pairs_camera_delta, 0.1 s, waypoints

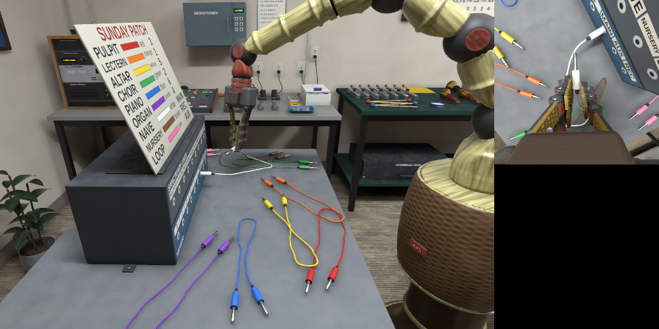R -34 -70 1026, -8 96 27, -87 -20 44, 12. Base. Camera 494, -1 -91 -42

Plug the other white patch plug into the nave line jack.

position x=+9 y=-7 z=-14 rotation rx=+0.0 ry=+9.6 rz=+3.8 grip=-12 | base forward=+0 left=+0 turn_left=+0.0
